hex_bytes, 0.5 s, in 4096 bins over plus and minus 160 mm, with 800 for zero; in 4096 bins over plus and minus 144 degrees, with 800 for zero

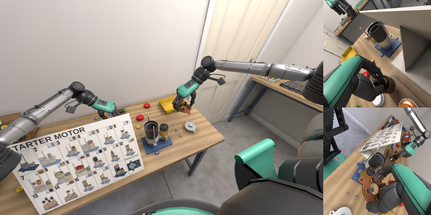R 120 368 420, 1 100 0, -92 1 -39, 67, tips 15 6 124, 24 88 125, 6 87 125, -10 43 56, -22 42 51. L -273 454 397, -1 100 0, -100 -1 -10, 19, tips 15 -29 124, 25 -60 125, 6 -64 125, -10 -43 56, -22 -42 51. Base. Camera 599, 0 67 75, 100 -1 0

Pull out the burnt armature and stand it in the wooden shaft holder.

8008008008008008007488008008008008008008008008008008008008008008008028038988017FA800F60800800800800800800800800800800800800800800800800800800
